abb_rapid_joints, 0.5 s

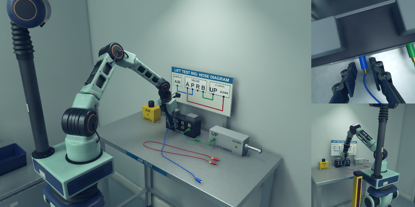R joints -28 49 -32 89 39 32 -22, 671 65 64, 33 0 -94, 1 -100 1, 30. Torso joints 419. Base. Camera -440 -867 738, 67 65 -35, 69 -72 -2
MoveAbsJ [-28.1,48.9,-31.5,89.4,39.4,32.1,-21.6], vmax, fine, tool0;
g_MoveTo 30.5;
Set_torso [418.6];
Set_base [0.0,0.0,0.0];

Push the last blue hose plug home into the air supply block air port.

MoveAbsJ [-37.1,40.6,-42.5,100.9,38.0,32.8,-10.4], vmax, fine, tool0;
Set_base [-0.1,0.0,0.0];
